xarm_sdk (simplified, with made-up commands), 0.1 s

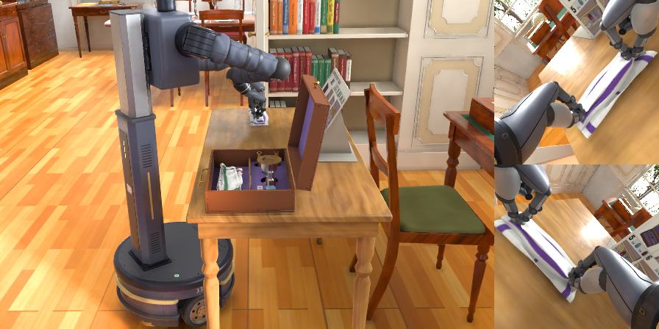R 465 12 39, 1 0 -100, 96 -29 1, 0, tips 15 38 125, 24 49 125, 7 48 126, -10 43 56, -22 42 51. L 560 158 39, 0 0 -100, -63 78 0, 0, tips 16 -39 126, 23 -45 124, 8 -50 127, -10 -43 56, -22 -42 51. Base. Camera -794 -1852 742, 50 78 -39, 84 -55 -2
right.set_servo_cartesian([464.7, 12.2, 38.8, 179.6, -0.2, 73.2])
right.set_gripper_position(0)
right.move_thumb(15.3, 37.8, 125.5)
right.move_index(23.7, 48.9, 125.3)
right.move_middle(7.2, 48.4, 126.2)
right.move_ring(-9.7, 43.2, 55.7)
right.move_little(-21.8, 41.8, 50.6)
left.set_servo_cartesian([560.2, 158.1, 39.0, 179.8, 0.0, -141.2])
left.set_gripper_position(0)
left.move_thumb(15.8, -38.5, 125.8)
left.move_index(23.2, -45.4, 124.0)
left.move_middle(7.7, -50.5, 127.0)
left.move_ring(-9.9, -42.8, 55.9)
left.move_little(-21.7, -41.7, 51.0)
base.move(0.0, 0.0, 0.0)

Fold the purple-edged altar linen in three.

right.set_servo_cartesian([466.8, 9.8, 33.7, 179.6, -0.2, 73.2])
right.set_gripper_position(4)
right.move_thumb(15.8, 52.5, 120.7)
right.move_index(22.1, 43.7, 123.5)
right.move_middle(5.8, 41.3, 122.5)
right.move_ring(-9.8, 43.5, 55.6)
right.move_little(-21.2, 41.0, 51.5)
left.set_servo_cartesian([562.9, 156.6, 33.8, 179.8, 0.0, -141.2])
left.move_thumb(15.7, -54.2, 120.7)
left.move_index(22.5, -42.8, 123.1)
left.move_middle(5.8, -41.3, 122.4)
left.move_ring(-10.0, -43.0, 55.7)
left.move_little(-21.1, -41.0, 51.2)
